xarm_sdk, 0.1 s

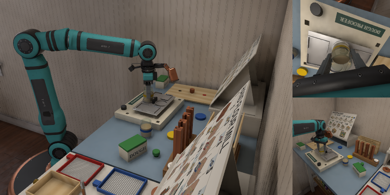R 556 54 101, 0 0 -100, -11 99 0, 53. Base. Camera 674 -1053 616, -10 89 -44, 99 11 -2
arm.set_servo_cartesian([556.1, 54.1, 101.0, -179.9, 0.0, -173.6])
arm.set_gripper_position(411)
base.move(0.0, 0.0, 0.0)

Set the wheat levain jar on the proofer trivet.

arm.set_servo_cartesian([555.6, 54.1, 99.9, -179.8, 0.0, -173.6])
arm.set_gripper_position(504)
